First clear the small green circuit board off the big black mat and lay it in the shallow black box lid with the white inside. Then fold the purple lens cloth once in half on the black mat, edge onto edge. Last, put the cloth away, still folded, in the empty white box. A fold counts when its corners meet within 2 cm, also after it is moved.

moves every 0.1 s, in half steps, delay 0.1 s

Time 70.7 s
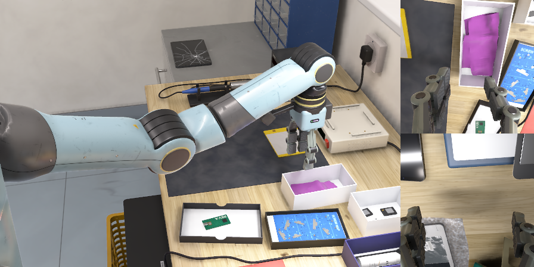C536 R576675282496600499514500401104e503641272 L550670460504600503526502403039e477634425

L490548502
L494548500501498499500
L497546500
L499546499
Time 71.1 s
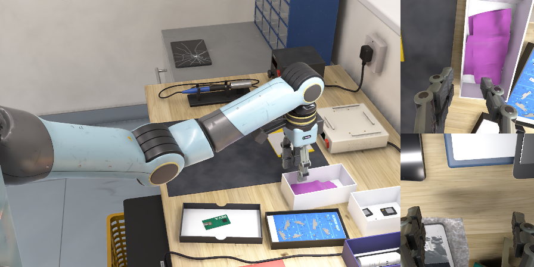C536 R576675282496600499514500401104e503641272 L549680460506600504528503404038e474639425

L499538499
L499530499
L499520501
L500516503500502500500
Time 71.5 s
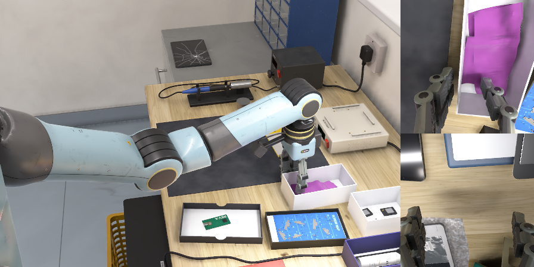C536 R576675282496600499514500401104e503641272 L548688460506600504528503404038e473640424

L502508507500504500500
L503502511500506500500
L503498514501506499500
L505498513501506499500
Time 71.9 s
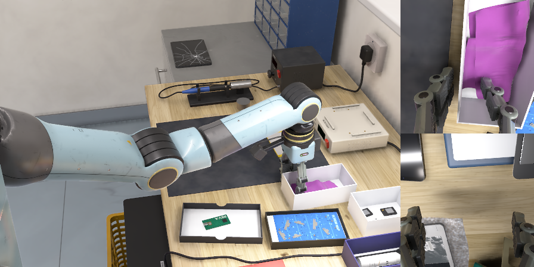C536 R576675282496600499514500401104e503641273 L549689462506600504525502403038e474638425

L505498513500508500500
L505498513501508501500
L503498514501506501500
L503498511501506499500
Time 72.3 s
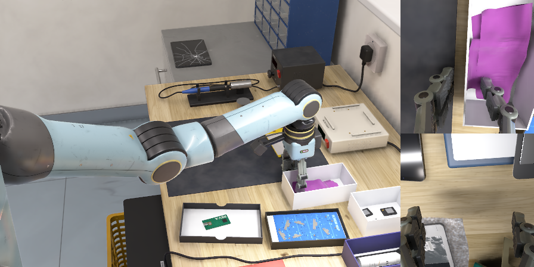C536 R576675282496600499514500401104e503641273 L550689465506600504520503402038e476635425

L502500507
L500500503500502500500
L500498500
hold
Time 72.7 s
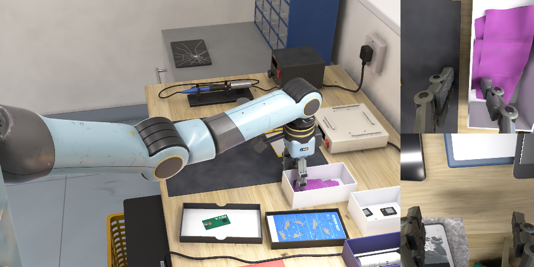C536 R576675282496600499514500401104e503641273 L550689466506600504518503402038e477634426

hold
L499498504
L500498508
L500494511
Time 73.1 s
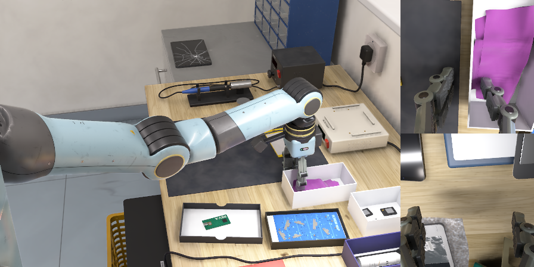C536 R576675282496600499514500401104e503641273 L551689467506600504518503402038e477633426

L502490510
L500470506
L500450503
L500436500
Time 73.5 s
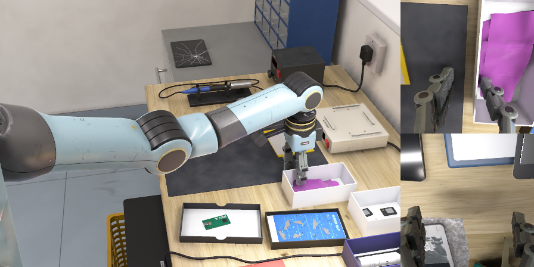C536 R576675282496600499514500401104e503641273 L551684468506600504518503402038e477631427

L503432497500500500512
L505428489497500503500
L511426480496500507522
L513422474496500507500
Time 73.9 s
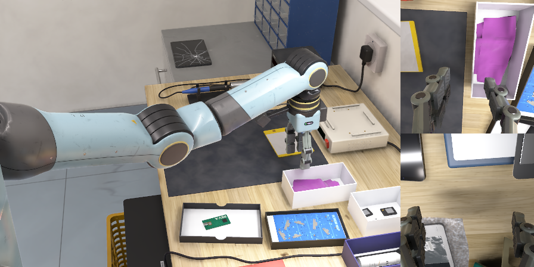C536 R576675282496600499514499401104e503641273 L552670466505600503518502402060e480626427

L513426474496498507507
L511440480495498506500
L507458484496500504500
L503478491
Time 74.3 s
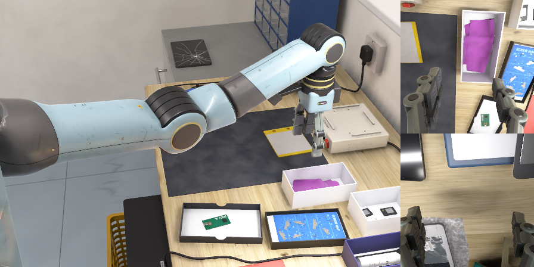C536 R576675282496600499514500401104e503641273 L554657462500600500518500402066e485617425

hold
hold
hold
L494498500499500504500
L490498499499500510500
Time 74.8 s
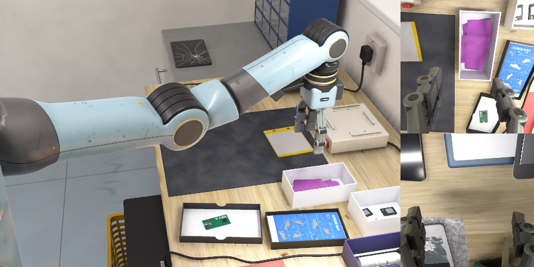C536 R576675282496600499514500401104e503641273 L554657462499600500518500402066e486616425

L489498498498500511500
L490498496498500511500
L493498496
hold
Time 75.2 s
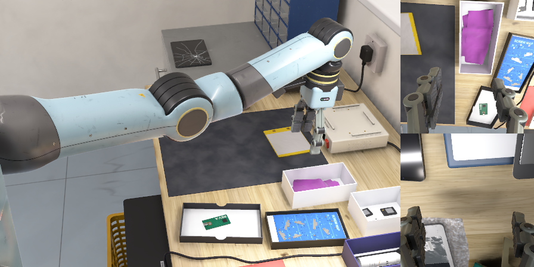C536 R576675282496600499514500401104e503641273 L552657461492600498518500402066e488610424

hold
hold
L503512503501500496494
L507528504504500490484
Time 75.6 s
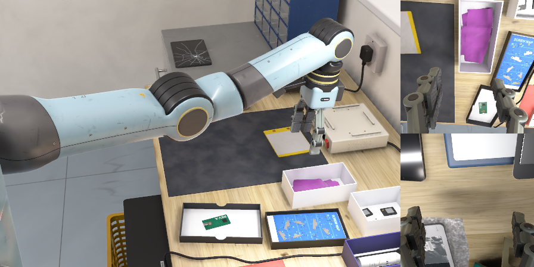C536 R576675282496600499514500401104e503641273 L553657461493600499518500402063e487612424

L510548507505500483500
L513556507508500477489
L514560508509500476500
L516560507508500477493
